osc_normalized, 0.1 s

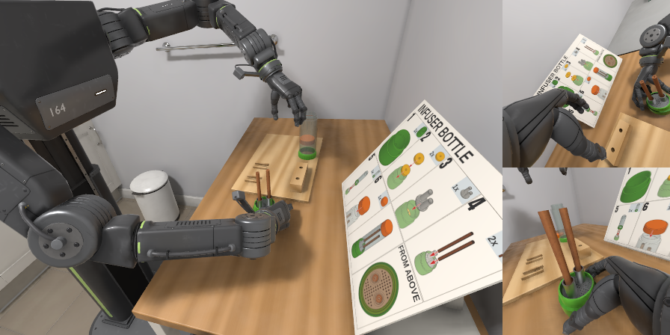R 517 41 18, -46 61 -65, 80 60 0, 81, tips 13 -8 104, 20 86 105, 5 86 105, -8 34 55, -18 33 50. L 553 189 219, 7 0 -100, -84 54 -6, 66, tips 12 0 105, 20 -78 106, 5 -78 106, -8 -33 55, -18 -33 50. Base. Camera 621 -419 471, -24 80 -55, 97 23 -8

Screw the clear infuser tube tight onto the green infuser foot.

[0.000, 0.000, 0.000, 0.000, 0.000, 0.000, -1.00, 0.000, 0.000, 0.000, 0.000, 0.000, 0.000, 0.000, 0.000, 0.000, 0.000, 0.000, 0.000, 0.000, 0.000, 0.000, 0.037, 0.114, 0.019, 0.001, 0.016, 0.110, -0.65, 0.000, 0.000, 0.000, 0.000, 0.000, 0.000, 0.000, 0.000, 0.000, 0.000, 0.000, 0.000, 0.000, 0.000, 0.000, 0.000, 0.000, 0.000]
